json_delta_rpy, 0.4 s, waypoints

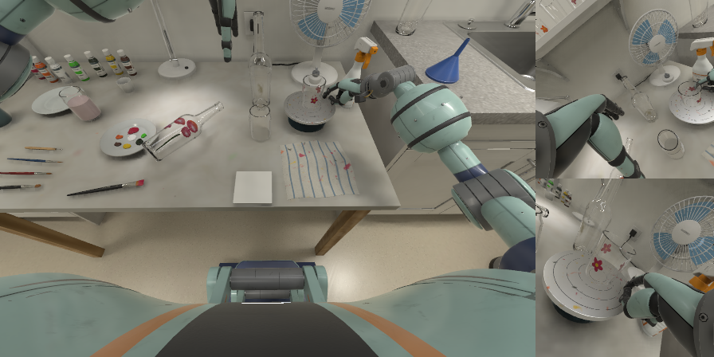R 698 -246 57, 17 7 -98, 91 37 19, 0, tips 32 78 94, 29 110 121, 5 40 64, -10 38 59. L 596 77 301, 0 0 -100, -100 0 0, 96, tips 15 12 123, 21 -106 124, 4 -106 125, -13 -107 122. Camera 118 0 491, 55 0 -83, -1 -100 0

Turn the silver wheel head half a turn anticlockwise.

{"right": {"position": {"x": 7.0, "y": 2.2, "z": -2.2}, "rotation": {"roll": -0.6, "pitch": 0.3, "yaw": 3.0}, "thumb": {"thumb_x": 0.6, "thumb_y": 0.8, "thumb_z": 0.3}, "index": {"index_x": -0.1, "index_y": -3.1, "index_z": 0.9}, "middle": {"middle_x": 0.0, "middle_y": 0.0, "middle_z": -0.1}, "ring": {"ring_x": 0.0, "ring_y": 0.0, "ring_z": 0.3}}, "left": {"position": {"x": 0.3, "y": -0.5, "z": -0.1}}}
